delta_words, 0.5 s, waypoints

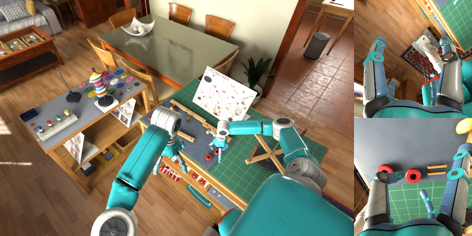R 235 1075 668, -1 100 1, 100 1 -6, 49, tips 0 -31 123, 96 0 109, 0 31 123, -96 0 109. L -38 640 361, 0 100 0, 68 0 73, 126, tips 0 73 123, 73 0 123, 0 -73 123, -73 0 123. Base. Camera 1133, -2 76 65, 100 2 0

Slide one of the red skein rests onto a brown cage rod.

R right 1 down 36 away 1 tipaway 0 open 1t500500500i501500500m500500500r499500500 L right 0
